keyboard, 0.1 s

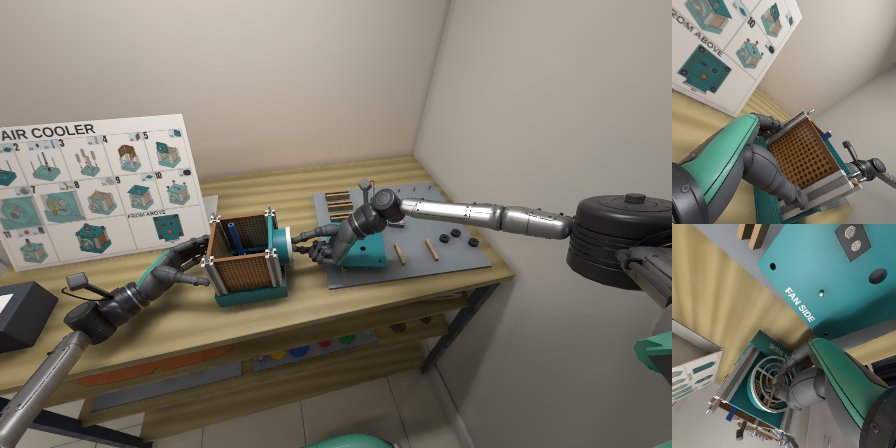R -79 459 397, -99 0 -16, 0 100 1, 5, tips 16 33 125, 16 62 125, 7 45 62, -10 43 56, -22 41 51. L -272 466 360, 98 1 19, 19 0 -98, 96, tips 15 14 122, 22 -107 123, 4 -108 125, -13 -108 121, -28 -105 102. Base. Head -14 41. Camera 550, 1 70 71, 100 -1 0

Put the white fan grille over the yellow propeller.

R> a1 x5 L> d2 w1
